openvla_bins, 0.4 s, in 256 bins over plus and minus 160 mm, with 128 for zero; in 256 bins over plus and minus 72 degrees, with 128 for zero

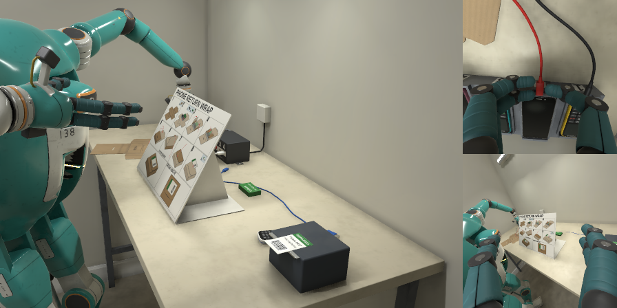R -222 -91 679, 40 -20 89, 87 40 -30, 126, tips 0 -75 146, 12 74 147, -12 74 147. L -191 -116 1739, 2 95 32, -45 -27 85, 13, tips 0 16 129, 12 -15 131, -12 -15 130. Base. Camera 497, 1 -95 -32

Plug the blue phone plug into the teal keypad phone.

128 128 128 128 128 128 255 128 128 128 128 128 128 128 128 128 121 105 114 129 128 127 39 128 131 128 128 126 128 128 126 128 128 128 128
